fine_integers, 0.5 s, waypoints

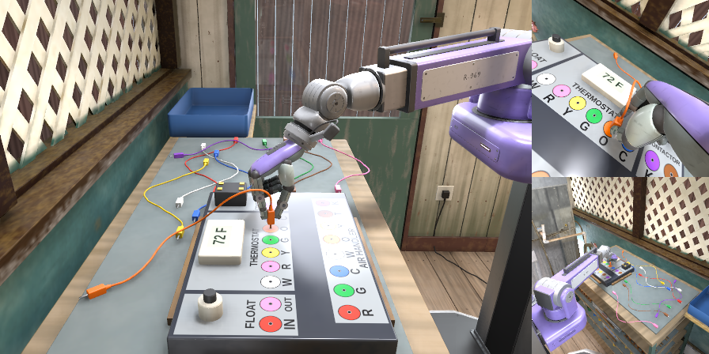R 620 278 86, -5 23 -97, 99 13 -2, 0, tips 14 39 122, 16 63 122, 7 33 74, -8 29 67, -17 30 59. Base. Camera 647 988 467, -2 -92 -40, -100 2 0
61998,27827,8558,-19415,-22116,-2049,0,1398,3932,12245,1581,6295,12232,716,3308,7361,-794,2919,6670,-1743,3034,5949,0,0,0

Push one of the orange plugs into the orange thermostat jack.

61845,27881,7799,-17945,-23453,-2320,0,1814,7054,10536,2122,3170,10970,716,3219,7178,-792,2926,6387,-1633,3084,5862,-8,-16,-1
